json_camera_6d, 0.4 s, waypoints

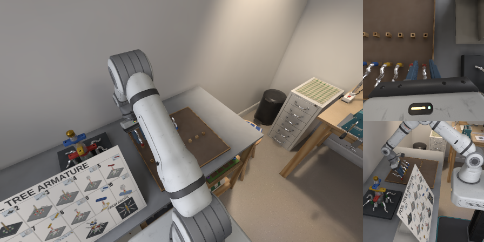R -202 91 881, 29 87 39, -77 46 -45, 28. Base. Camera 781, 0 -69 -72
{"arm": {"position": [-0.202, 0.091, 0.881], "rotation": [0.572, 0.170, -0.802, -0.766, 0.459, -0.450], "gripper": 0.028}, "base": [0.000, 0.000, 0.000]}

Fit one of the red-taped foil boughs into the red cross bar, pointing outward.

{"arm": {"position": [-0.206, 0.116, 0.913], "rotation": [0.570, 0.173, -0.803, -0.768, 0.458, -0.447], "gripper": 0.028}, "base": [0.000, 0.000, 0.000]}
